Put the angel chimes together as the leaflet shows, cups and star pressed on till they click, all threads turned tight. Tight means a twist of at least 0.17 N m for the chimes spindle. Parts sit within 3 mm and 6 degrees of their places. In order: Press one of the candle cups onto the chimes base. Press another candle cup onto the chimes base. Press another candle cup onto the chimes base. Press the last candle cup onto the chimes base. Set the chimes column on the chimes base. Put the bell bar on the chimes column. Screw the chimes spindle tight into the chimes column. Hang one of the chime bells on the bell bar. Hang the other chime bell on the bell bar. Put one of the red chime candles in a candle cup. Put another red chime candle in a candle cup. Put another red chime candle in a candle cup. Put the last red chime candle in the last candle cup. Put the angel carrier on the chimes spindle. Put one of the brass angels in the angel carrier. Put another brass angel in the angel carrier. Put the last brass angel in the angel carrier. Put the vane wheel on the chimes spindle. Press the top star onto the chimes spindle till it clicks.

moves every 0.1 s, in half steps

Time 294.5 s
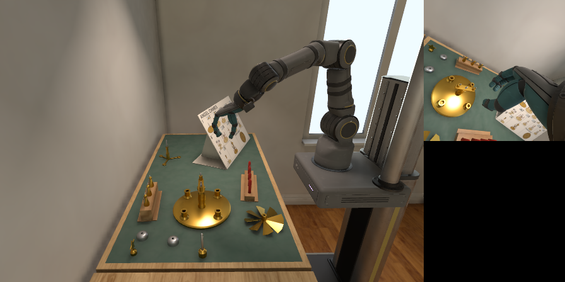C524 R508575432499600504412497547029t512519604i520560605m505560606e600518460

R498542501e500542500
R498554501e500550500
R498564501e497554500
R500562503e500554500
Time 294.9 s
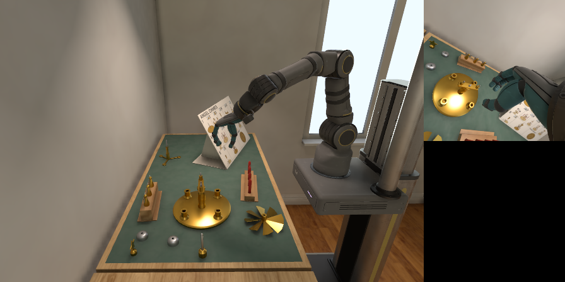C524 R508584432499600504412497547029t512519604i520560605m505560606e600525460

R500558503e500554500
R500552503e500554500
R498552501e500554500
R498554501e500554500
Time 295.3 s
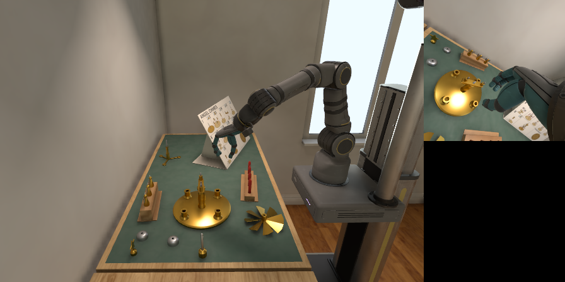C524 R508593432499600504412497547029t512519604i520560605m505560606e600534460

R498554501e500554500
R500554503e500554500
R500552503e500554500
R500554503e500554500
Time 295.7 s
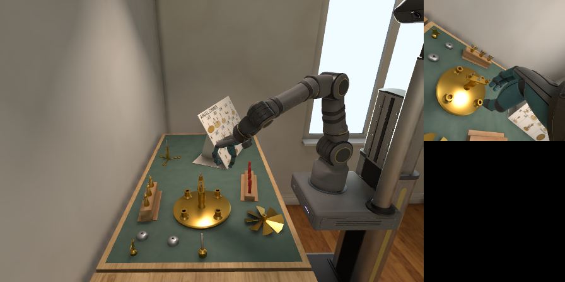C524 R508602432499600504412497547029t512519604i520560605m505560606e600543460

R498552501e500554500
R498554501e500554500
R500550500e500554500
R500554500e500554500
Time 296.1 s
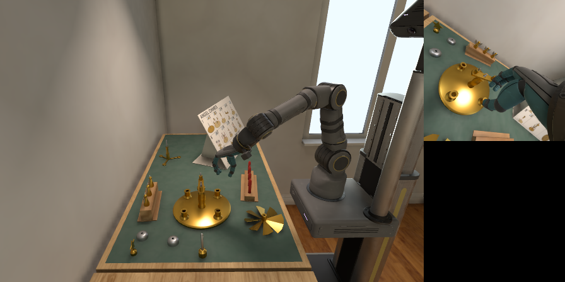C524 R508611432499600504412497547029t512519604i520560605m505560606e600552460

R500552503e500554500
R500552503e500554500
R500552503e500554500
R500552500e500554500
